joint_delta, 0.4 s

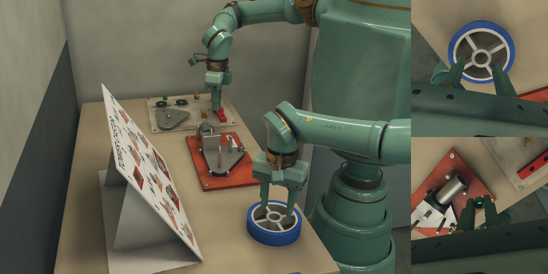R joints 53 72 -61 128 -141 108 64, 346 -317 111, 0 0 -100, -71 -71 0, 17. L joints 75 32 -89 98 103 -100 -49, 448 133 56, 0 1 -100, 54 -84 -1, 49. Torso joints 391. Base. Camera 938 689 625, -42 -77 -47, -88 48 0

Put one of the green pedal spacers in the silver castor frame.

R595327414472435584483483 L502501500502502498502500 T498
